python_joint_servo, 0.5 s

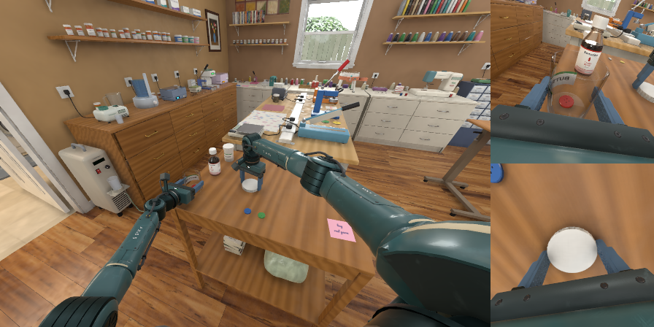R joints 72 24 -70 38 -110 85 -109, 623 -295 816, 0 1 -100, 86 51 0, 78. L joints 47 -9 -21 36 -92 23 -82, 712 -61 841, 72 -67 -20, -68 -73 0, 70. Torso joints 364. Camera 110 -36 1311, 76 -34 -56, -41 -91 0
right.servo_j([1.260, 0.425, -1.215, 0.668, -1.913, 1.487, -1.903])
right.gripper.move(0.078)
left.servo_j([0.814, -0.153, -0.374, 0.625, -1.614, 0.408, -1.425])
left.gripper.move(0.070)
torso.move(0.364)

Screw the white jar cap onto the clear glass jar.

right.servo_j([1.277, 0.441, -1.213, 0.701, -1.908, 1.514, -1.888])
right.gripper.move(0.062)
left.servo_j([0.733, -0.107, -0.462, 0.800, -1.765, 0.374, -1.193])
left.gripper.move(0.054)
